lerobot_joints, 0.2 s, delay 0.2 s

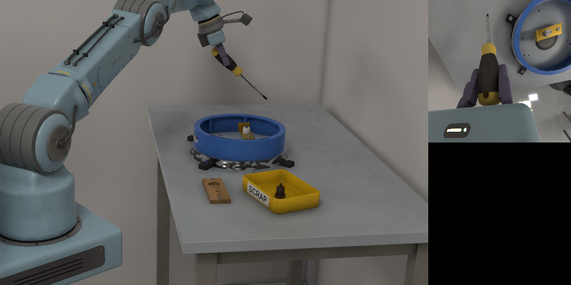R joints -24 62 7 31 -57 94 -141, 754 249 203, 32 -26 -91, -62 -79 1, 32. Torso joints 460. Camera -506 -1114 609, 63 70 -32, 75 -66 3
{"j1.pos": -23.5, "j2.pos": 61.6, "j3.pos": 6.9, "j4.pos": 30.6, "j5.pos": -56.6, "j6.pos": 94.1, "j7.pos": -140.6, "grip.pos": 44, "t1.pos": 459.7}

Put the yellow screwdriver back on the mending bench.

{"j1.pos": -27.1, "j2.pos": 69.2, "j3.pos": 2.8, "j4.pos": 33.2, "j5.pos": -63.9, "j6.pos": 63.5, "j7.pos": -127.1, "grip.pos": 1, "t1.pos": 459.6}
